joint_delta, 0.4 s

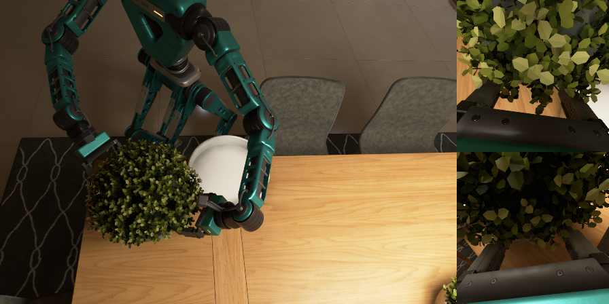R joints 71 -8 -84 53 -72 40 -52, 488 256 853, 0 82 -57, 100 4 6, 94. L joints 26 64 -6 56 -72 96 -95, 441 501 858, 29 -70 -65, -94 -33 -6, 94. Torso joints 133. Camera 662 735 1711, -46 -28 -84, -64 76 9

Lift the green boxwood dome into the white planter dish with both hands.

R522493414638418402686500 L161539772609572501481500 T501
